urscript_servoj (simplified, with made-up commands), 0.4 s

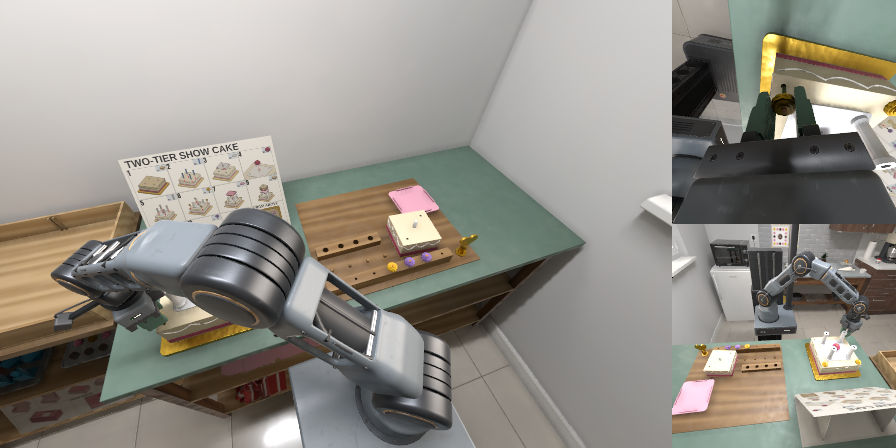R joints -57 37 82 1 61 -55, 351 444 132, -1 1 -100, 93 37 0, 27. Torso joints 457. Base. Camera 14 141 683, 63 -21 -75, -32 -95 0
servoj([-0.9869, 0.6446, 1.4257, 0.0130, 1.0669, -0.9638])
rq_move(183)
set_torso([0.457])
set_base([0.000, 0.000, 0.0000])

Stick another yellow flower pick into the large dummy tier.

servoj([-0.9873, 0.6564, 1.4404, 0.0132, 1.0406, -0.9726])
rq_move(199)
